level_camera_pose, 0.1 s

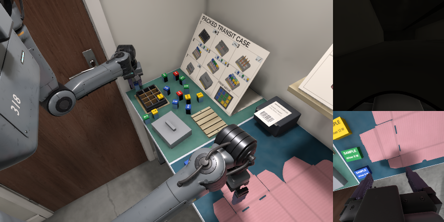R 94 605 235, 0 100 0, 37 0 -93, 94. L -250 695 811, -5 98 17, 97 0 26, 34. Base. Camera 739, -10 75 65, 99 13 0
R524651309500600500537500407094 L438674453495598517597500526034 B500500500

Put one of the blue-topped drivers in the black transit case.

L438674453496598517597500525017
